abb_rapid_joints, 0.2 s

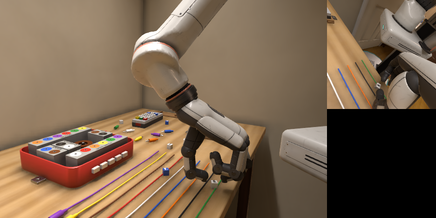R joints -75 34 108 -22 89 158, 167 368 15, 0 1 -100, -37 -93 -1, 12, tips 24 43 155, 25 90 157, 9 62 105, -14 57 94, -30 55 85. Torso joints 493. Base. Camera -249 635 281, 92 -32 -21, -32 -95 3
MoveAbsJ [-74.6,33.7,107.9,-22.1,89.1,157.6], vmax, fine, tool0;
g_MoveTo 11.7;
Set_thumb [24.3,43.0,155.0];
Set_index [24.9,90.1,156.6];
Set_middle [9.0,62.0,104.9];
Set_ring [-13.7,57.1,93.6];
Set_little [-30.5,55.1,85.0];
Set_torso [492.9];
Set_base [0.0,0.0,0.0];

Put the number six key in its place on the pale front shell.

MoveAbsJ [-74.5,34.1,108.3,-22.1,88.3,157.6], vmax, fine, tool0;
g_MoveTo 4.5;
Set_thumb [24.3,48.0,155.0];
Set_index [24.9,85.1,156.6];
Set_middle [9.0,62.2,105.1];
Set_ring [-13.8,57.5,93.5];
Set_little [-30.3,55.6,84.3];
Set_base [-0.2,0.1,0.0];
